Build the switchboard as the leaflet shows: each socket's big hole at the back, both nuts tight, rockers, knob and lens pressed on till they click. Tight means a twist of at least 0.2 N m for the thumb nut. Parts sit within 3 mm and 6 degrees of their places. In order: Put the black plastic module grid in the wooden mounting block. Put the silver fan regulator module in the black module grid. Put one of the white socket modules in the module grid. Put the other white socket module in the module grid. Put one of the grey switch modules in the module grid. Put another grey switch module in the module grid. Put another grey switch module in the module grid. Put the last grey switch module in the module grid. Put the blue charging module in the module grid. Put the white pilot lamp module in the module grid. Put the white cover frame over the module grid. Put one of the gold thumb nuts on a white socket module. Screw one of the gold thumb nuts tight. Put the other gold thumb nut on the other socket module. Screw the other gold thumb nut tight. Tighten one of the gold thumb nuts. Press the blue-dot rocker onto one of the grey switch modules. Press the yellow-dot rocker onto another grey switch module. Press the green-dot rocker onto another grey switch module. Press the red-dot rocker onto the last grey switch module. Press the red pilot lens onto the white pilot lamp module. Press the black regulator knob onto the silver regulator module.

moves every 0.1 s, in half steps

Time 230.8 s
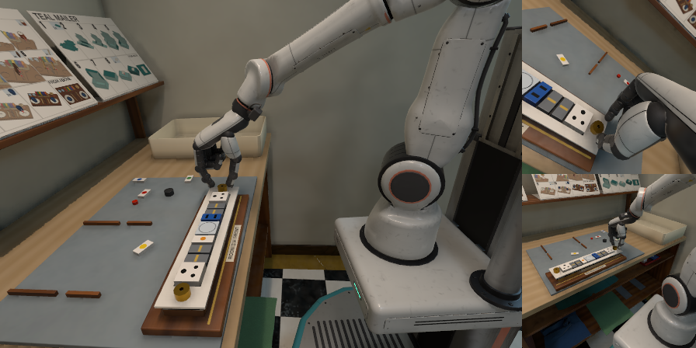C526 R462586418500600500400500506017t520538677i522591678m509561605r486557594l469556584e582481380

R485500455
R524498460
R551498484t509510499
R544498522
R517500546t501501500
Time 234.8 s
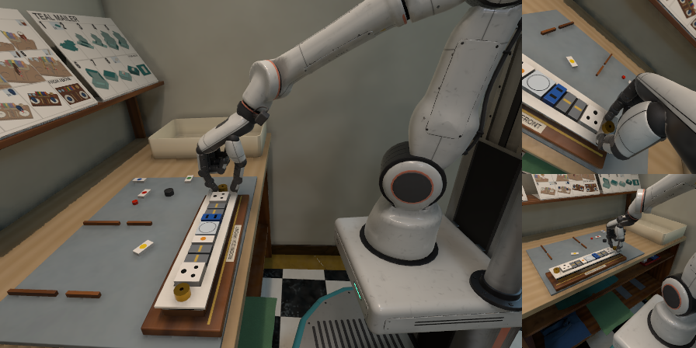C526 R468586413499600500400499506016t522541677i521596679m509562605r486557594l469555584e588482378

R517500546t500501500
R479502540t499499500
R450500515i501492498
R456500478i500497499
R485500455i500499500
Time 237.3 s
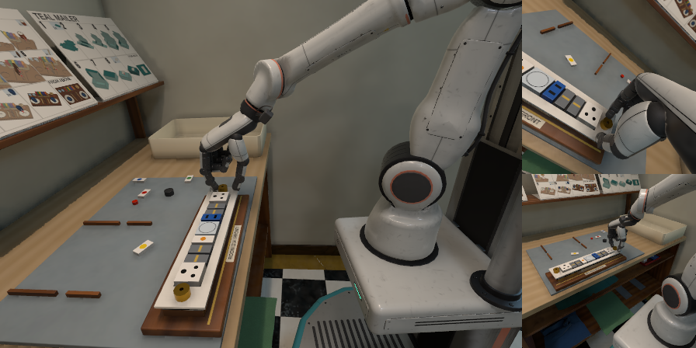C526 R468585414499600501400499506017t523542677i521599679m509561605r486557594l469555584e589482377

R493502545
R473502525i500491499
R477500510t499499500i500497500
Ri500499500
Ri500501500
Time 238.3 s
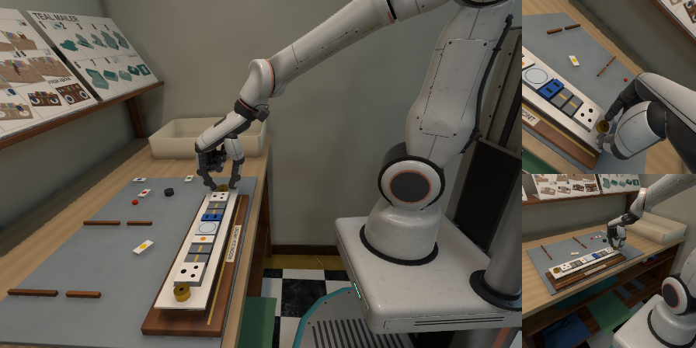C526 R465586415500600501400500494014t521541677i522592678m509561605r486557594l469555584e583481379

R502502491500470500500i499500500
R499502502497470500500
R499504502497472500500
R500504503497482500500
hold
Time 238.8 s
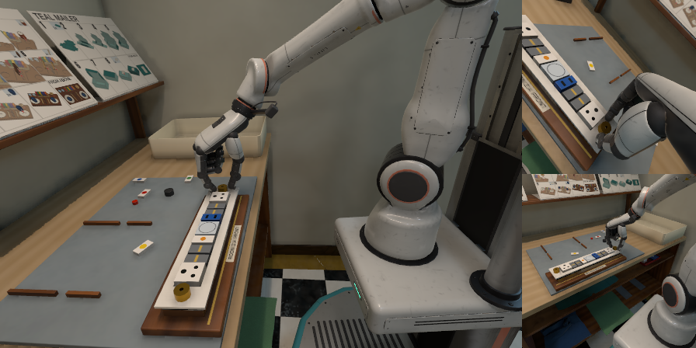C526 R465586414500600500404500472014t522541677i521592678m509561605r486557594l469555584e578481382

R502504501500500500500
hold
Rt498499500
Rt499502500i500498500
R502502501t499505500i500496500
R502498501i500495500
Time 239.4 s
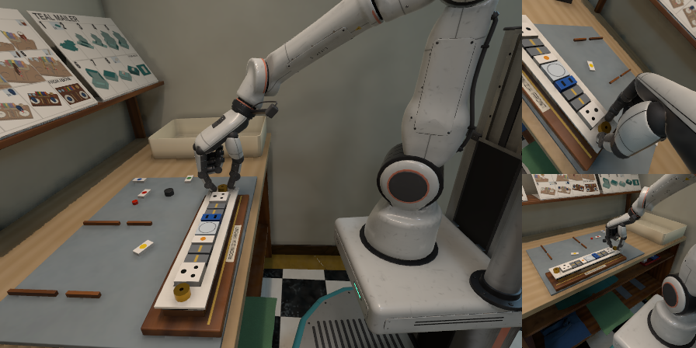C526 R465586414500600500404500472012t522543677i521591678m509561605r486557594l469555584e578481381

Rt500505500i501495500
Rt500499500i501495500
Rt500505499i500495499l501500500
Rt501515496i502487496m500500497r500500496l501501497
Rt502524492i503479492m500500495l501501496
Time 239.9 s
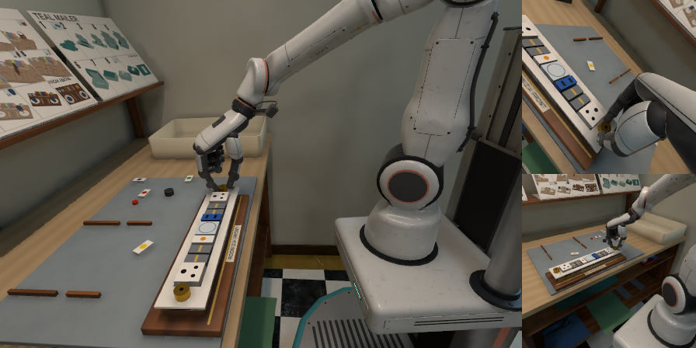C526 R465586414500600500404500472007t521546677i522586678m509561604r486557593l470556583e578481381

R500500500500504500500t503525491i504477491r500500496
R500500500500522500500t503526491i504476491m500500495r500500496l501501497
R502498501500542500500m500500496r500500496l501501497
R502498501500546500500m500500496r500501496l500501497
R503498500501542498500m500500496r500501496l500501497
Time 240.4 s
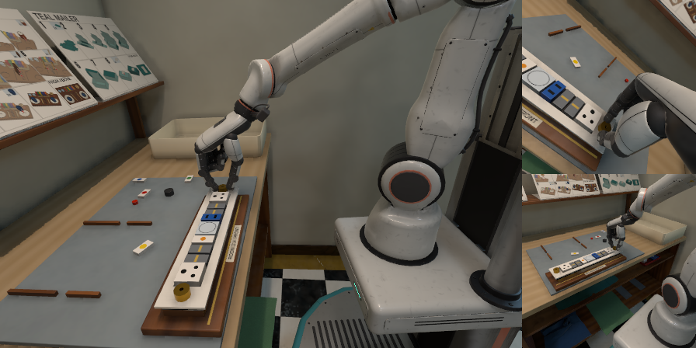C526 R465586415500600499400500501006t521547676i523586678m509562596r486558585l470558577e583481379

R503498500503540500500m500500496r499501496l500501497
R501500498502536501500t503525492m500500496r499501496l500501497
R501500498500534500500m500501496l500501497
R503498500501534498500t504525492r500502498
R503500500501534498500m500502498r500502498
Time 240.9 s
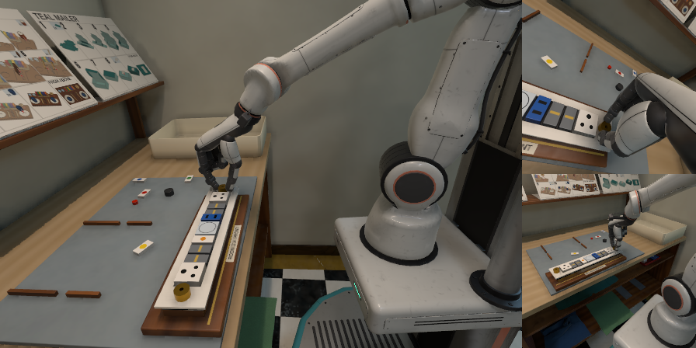C526 R465586414500600499406500534006t521547676i523586678m509563590r486560580l469559573e589482379

R501500498503534500500
R500498500503530500500
R502498501501516498500
hold
hold
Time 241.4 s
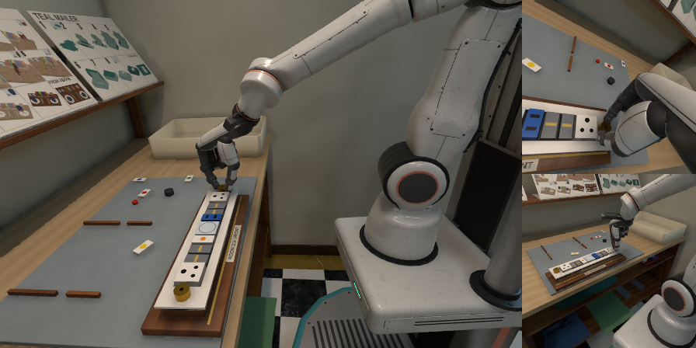C526 R465586415500600500413500549007t521547676i523586678m509564589r486560580l469559572e589482380

Rt503516495i502484495
Rt501504499i501496499
Rt500499500i500501500
Rt500499500i500501500
Rt500498500i499501500
R500500500t500497500i499501500
Rt500496500i499503500
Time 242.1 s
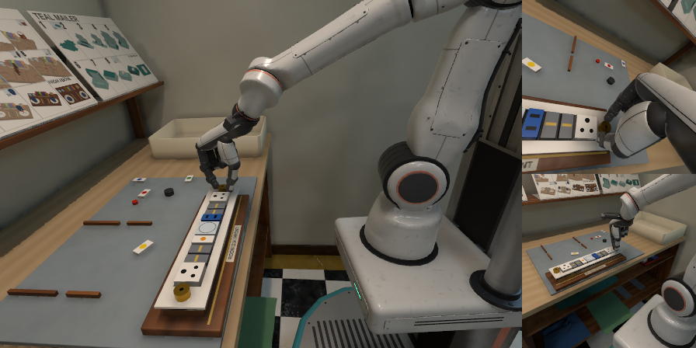C526 R465586415500600500413500549012t520544676i522590678m509564589r486560580l469559572e589482381

Rt500496500i500503499
Ri500501499
Rt501497500
R501500498500496500500t501497500
R501500498500484500500
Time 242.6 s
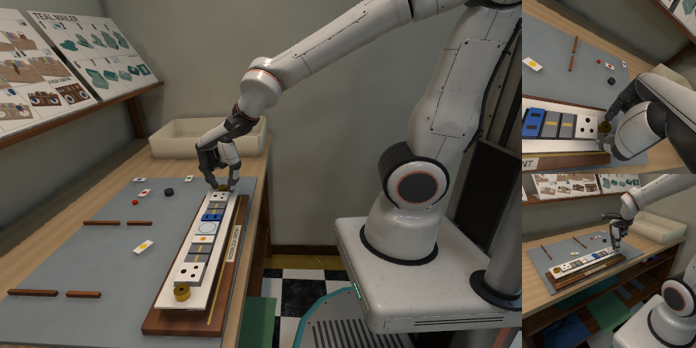C526 R465586414501600500412500548015t520542676i522592678m509564589r486560580l469559572e589482380

R502500501500472500500
R500500503499468502500t501498501
R500498503499468502500t501500500m500499502r500499502l500499502
R500498503500468500500t500501500
R500498500500466500500t500502500m500498504r500499502l501498503
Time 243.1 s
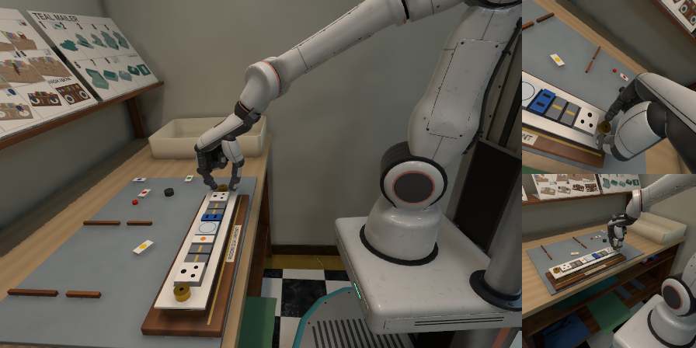C526 R465586415501600501402501518016t521540676i522592678m509563591r486559582l469558574e588482379

R500500500499464502500m500497506r500497504l501498505
R499500502499462502500m500499510r500498509l500499505
R499498502497460500500i499500500l500499503
R502500501497460500500m500501506l500500502
R500500503499460502500r500500503l501500502
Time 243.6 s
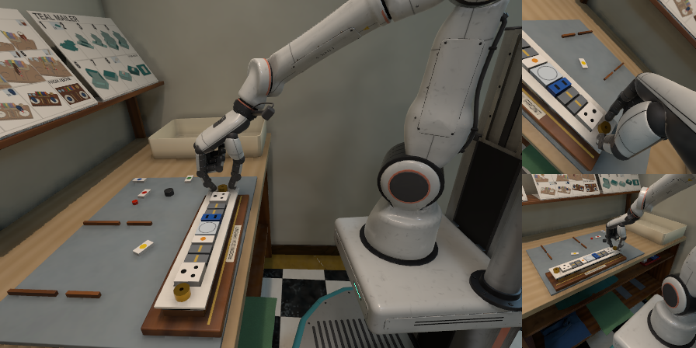C526 R465586414500600501402500481014t521541676i521592678m509561602r486557591l469556580e581481380

R499500502499472502500m500500503r500500503l501500502
R499498502498488499500m499501503l500500502
Rl500500502
Rl500500502
Ri500501500l501499502
Rt500504500i500497500
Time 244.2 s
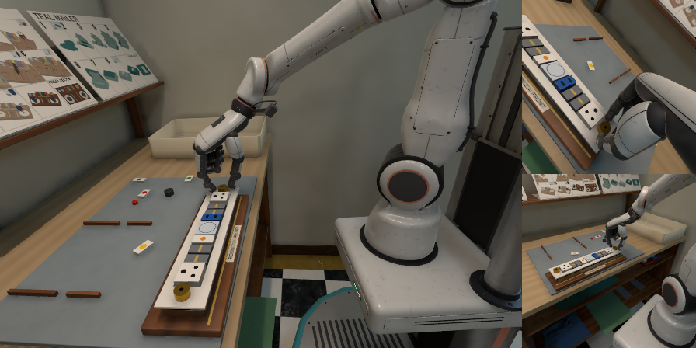C526 R465586415500600500404500472015t521541676i522593678m509562605r486557594l470556584e578481382

hold
Rt500504500
Rt500499500i500496500
hold
Ri500496500
Rt500501500i500499500
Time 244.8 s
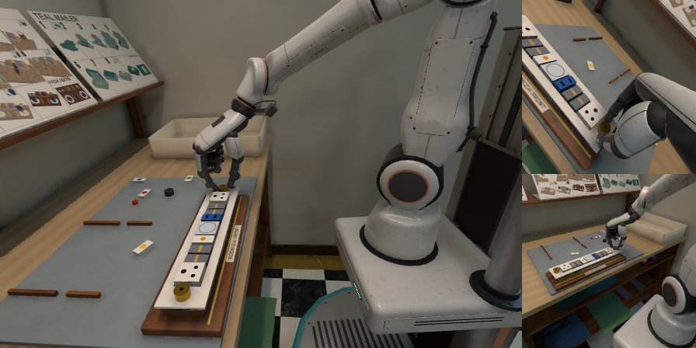C526 R465586415500600500404500472011t521543677i522587678m509562605r486557594l470555584e578481382

Rt501511497i501491497m500500497r500501498l500500498
Rt502518495i503484494m500499495r500500496l501500496
Rt501513496i502488496m500500495r500500496l501501496
R503500500500514500500t501513497m500500495r500500496l501501496
R503500500500536500500i501488497m500500496r500500496l501501497
R503500500500546500500t502514496i502486496m500500496r500501496l500501497
